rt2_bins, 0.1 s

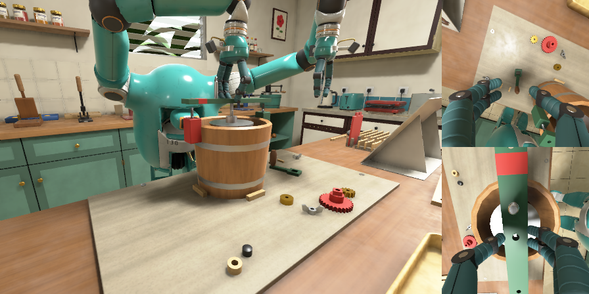R 423 96 273, 1 -5 -100, -96 -29 0, 34, tips 0 -25 145, 12 26 146, -12 26 146. L 452 371 285, 1 0 -100, 58 -82 1, 45, tips 0 32 145, 12 -30 147, -12 -31 146. Base. Camera 967 -123 296, -91 31 -28, 33 95 0

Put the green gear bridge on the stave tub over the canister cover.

0 128 128 128 128 128 128 216 128 128 128 128 128 128 128 128 128 128 128 128 128 128 128 164 128 128 128 128 128 128 128 128 128 128 128 128
